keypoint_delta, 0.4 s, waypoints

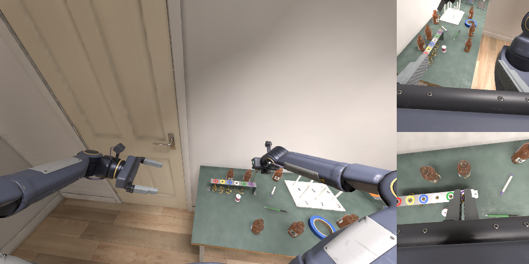R 327 577 480, 7 87 48, 99 -1 -12, 4. L -155 421 309, 91 40 6, 10 -7 -99, 110. Base. Camera 1608, 0 57 82, 100 0 0

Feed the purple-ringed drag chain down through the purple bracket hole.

R500513500504500500495500501 L500500500 B500500500
